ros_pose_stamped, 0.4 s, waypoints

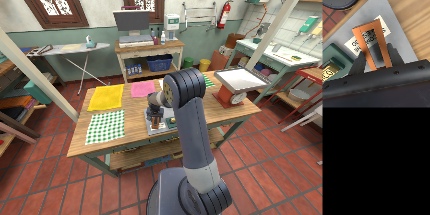R 477 220 48, 1 0 -100, 4 100 0, 50. Base. Camera 21 159 699, 67 3 -74, 5 -100 0
pose: {position: {x: 0.4770, y: 0.2202, z: 0.0480}, orientation: {x: 0.018, y: 1.000, z: -0.001, w: 0.006}}
gripper: {position: 0.0495}
base: {forward: 0.0000, left: 0.0000, turn_left: 0.000}

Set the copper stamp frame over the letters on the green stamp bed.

pose: {position: {x: 0.4826, y: 0.1755, z: 0.0887}, orientation: {x: 0.226, y: 0.974, z: -0.003, w: 0.005}}
gripper: {position: 0.0302}
base: {forward: -0.0003, left: 0.0000, turn_left: 0.000}
